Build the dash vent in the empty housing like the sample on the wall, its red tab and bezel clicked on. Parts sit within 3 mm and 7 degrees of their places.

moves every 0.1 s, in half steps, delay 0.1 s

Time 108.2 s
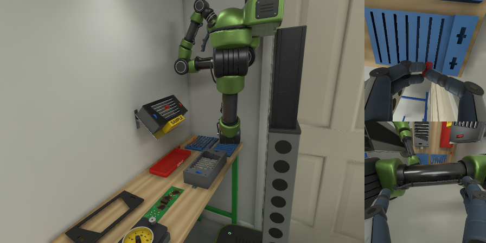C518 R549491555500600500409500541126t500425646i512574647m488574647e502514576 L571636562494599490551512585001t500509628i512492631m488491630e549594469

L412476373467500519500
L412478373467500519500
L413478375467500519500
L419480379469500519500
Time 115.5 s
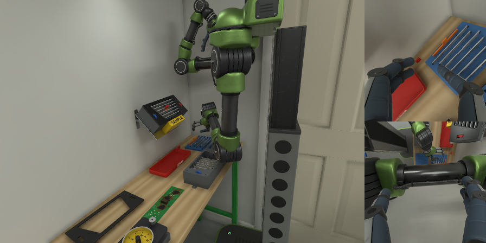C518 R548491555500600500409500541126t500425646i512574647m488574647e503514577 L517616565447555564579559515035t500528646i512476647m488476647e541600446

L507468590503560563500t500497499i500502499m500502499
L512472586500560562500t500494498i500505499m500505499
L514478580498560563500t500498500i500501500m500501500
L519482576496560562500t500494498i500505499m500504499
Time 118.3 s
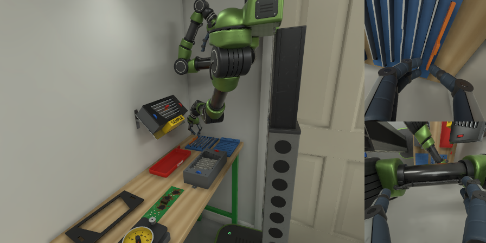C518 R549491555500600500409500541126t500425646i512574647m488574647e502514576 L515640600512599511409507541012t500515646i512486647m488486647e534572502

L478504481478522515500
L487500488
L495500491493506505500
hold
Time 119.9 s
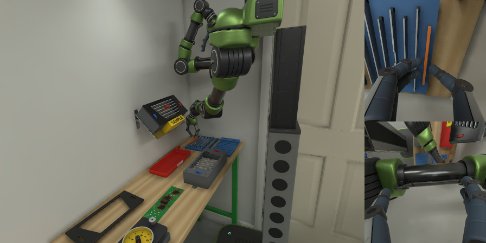C518 R549491555500600500409500541126t500425646i512574647m488574647e502514576 L511642597504600497414505551012t500515646i512486647m488486647e534568505

L500530496
L500520496
hold
hold
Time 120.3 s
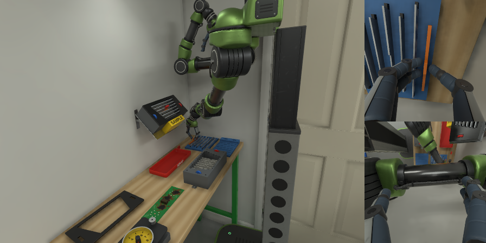C518 R549491555500600500409500541126t500425646i512574647m488574647e502514576 L511647597504600497414505551012t500515646i512486647m488486647e534567506

Lt500495500i500505500m500504500
Lm500505500
Lt500494500i500506500m500505500
Lt500494500i500506500m500505500
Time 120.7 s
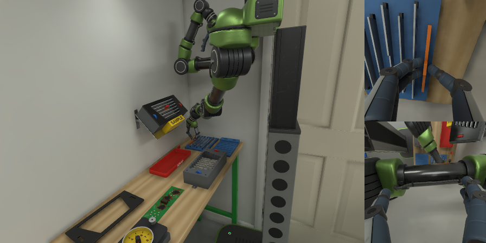C518 R549491555500600500409500541126t500425646i512574647m488574647e502514576 L511647597504600497414505551005t500511646i512490647m488489647e534567506

Lt500499500i500501500m500501500
Lt500494497i500505497m500505498
Lt500488494i500510495m500509496
Lt500484492i500513494m500512495
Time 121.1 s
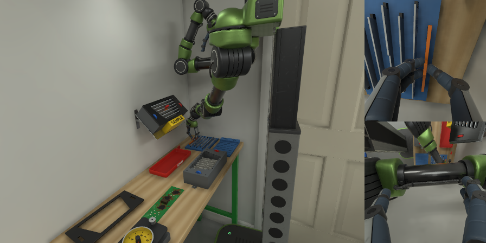C518 R549491555500600500409500541126t500425646i512574647m488574647e502514576 L511647597504600497414505551002t500510646i512491647m488491647e534567506

Li500512495m500511495
Li500513495m500512495
hold
hold
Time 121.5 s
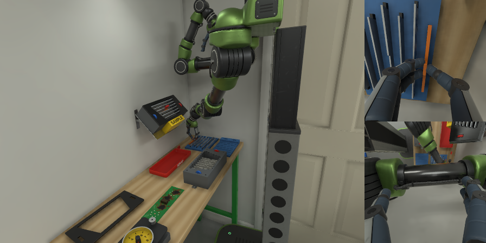C518 R549491555500600500409500541126t500425646i512574647m488574647e502514576 L511647597504600497414505551001t500509645i512491647m488491647e534567506

L506480493
L512460487
L533442470
L553432448
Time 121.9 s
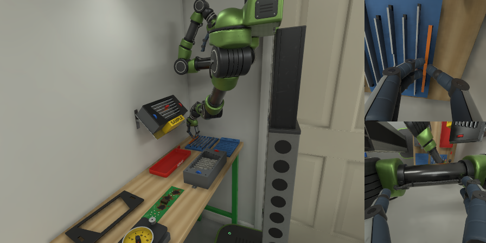C518 R548491555500600500409500541126t500425646i512574647m488574647e502514576 L512642596504600497414505551001t500509645i512491647m488491647e535571503

L573428423
L584428401
L585442381
L584460367
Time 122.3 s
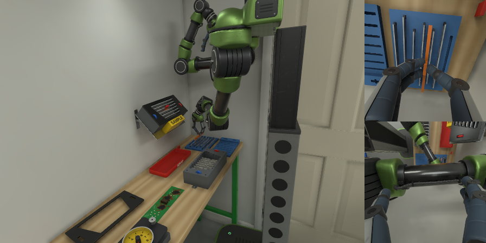C518 R549491555500600500409500541126t500425646i512574647m488574647e502514576 L525630581504600498414504551001t500509645i512492647m488491647e541585487

L578476358
L574484353
L565486351
L552488347
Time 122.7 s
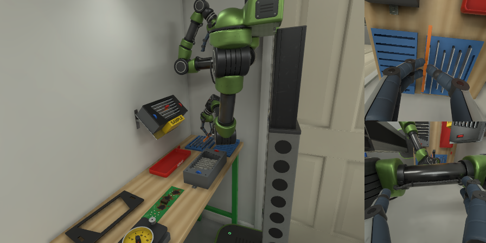C518 R549491555500600500409500541126t500425646i512574647m488574647e502514576 L538626557504600498414504551001t500509645i512492647m488491647e545595466

L523492343
L497496342
L467500343
L451502345
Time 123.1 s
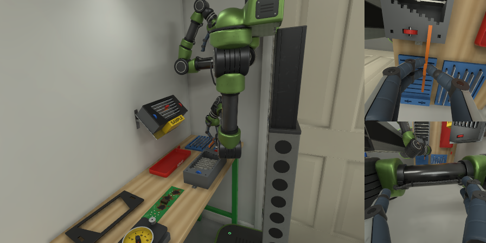C518 R549491555500600500409500541126t500425646i512574647m488574647e503514577 L539625531504600498414504551001t500509645i512492647m488491647e543600443

L439504348
L439504352
L444504365
L453506383
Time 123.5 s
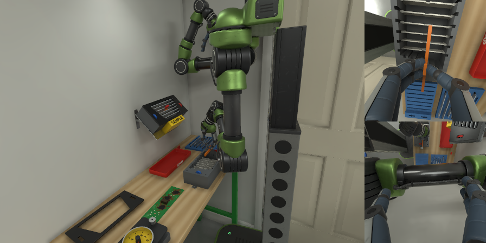C518 R548491555500600500409500541126t500425646i512574647m488574647e503514577 L528626506504600498414505551001t500509645i512492647m488491647e542599417

L465518415
L479532446
L489546472
L495548487
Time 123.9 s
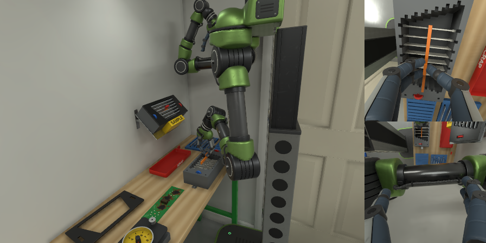C518 R548491555500600500409500541126t500425646i512574647m488574647e503514577 L523630494504600497414505551001t500509645i512492647m488491647e545595404

L498536494
L501518497
hold
hold
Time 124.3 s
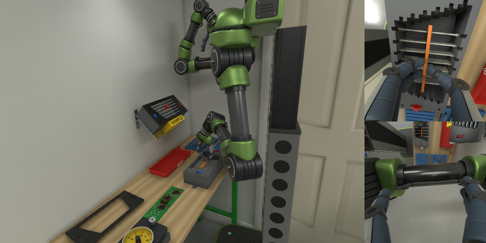C518 R548491555500600500409500541126t500425646i512574647m488574647e503514577 L522635494504600497414505551001t500509645i512492647m488491647e546595402

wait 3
L503498501
L501500502
hold
L503500501
hold
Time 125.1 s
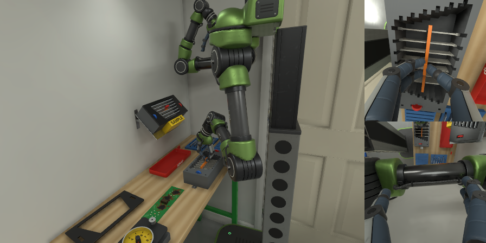C518 R548491555500600500409500541126t500425646i512574647m488574647e503514577 L522635494504600497414505551001t500509645i512492647m488491647e546595402

hold
hold
L500506500499498496500
L502514499498498494500
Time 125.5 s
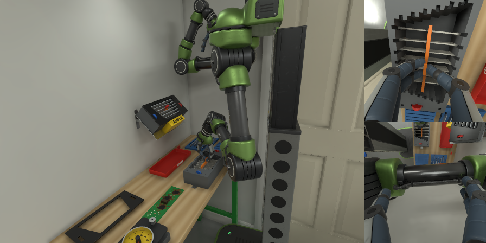C518 R548491555500600500409500541126t500425646i512574647m488574647e503514577 L523635494504600497414505551001t500509645i512492647m488491647e546595403

L502520499498498494500
L501522497
hold
hold
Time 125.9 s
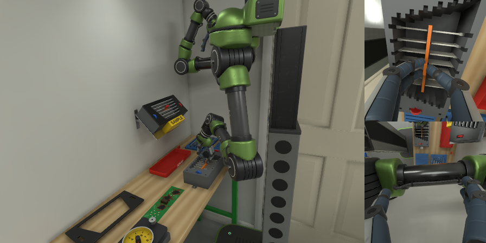C518 R548491555500600500409500541126t500425646i512574647m488574647e503514577 L522639494507600496414508550001t500509645i512492647m488491647e546595403

L502502499
hold
hold
hold
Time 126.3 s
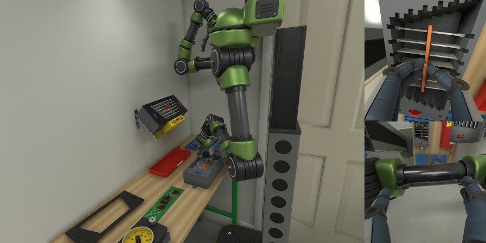C518 R548491555500600500409500541126t500425646i512574647m488574647e503514577 L522639494507600496414508550001t500509645i512492647m488491647e546595403

Lt500490496i500510496m500509496
L502498499t500497499i500503499m500503499
Lt500501500i500499500m500499500
Lt500502500i500498500m500498500
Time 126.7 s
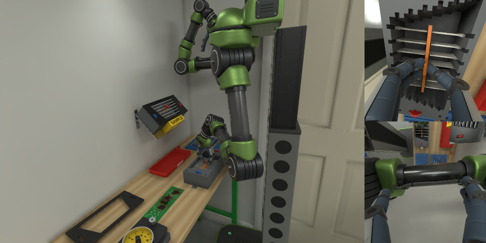C518 R548491555500600500409500541126t500425646i512574647m488574647e503514577 L522639494507600496414508550003t500510646i512491647m488490647e546595403

L502498499t500503500i500497500m500497500
Lt500504500i500496500m500496500
Lt500505500i500495500m500495500
Lt500503500m500497500
